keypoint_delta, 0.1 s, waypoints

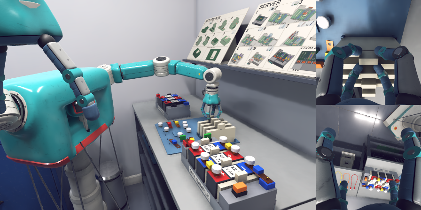R -150 66 207, -1 100 0, 27 0 96, 126, tips 0 -73 123, 72 0 123, 0 72 123, -72 0 123. L 250 374 853, 0 100 1, 56 -1 83, 33, tips 0 23 123, 23 0 123, 0 -23 123, -23 0 123. Base. Camera 1341, -2 32 95, 100 7 0

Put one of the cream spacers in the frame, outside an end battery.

R500500500i500500500m500500500r500500500 L499500500504500503499500495t500500500i500500500m500500500r500500500 B501500500
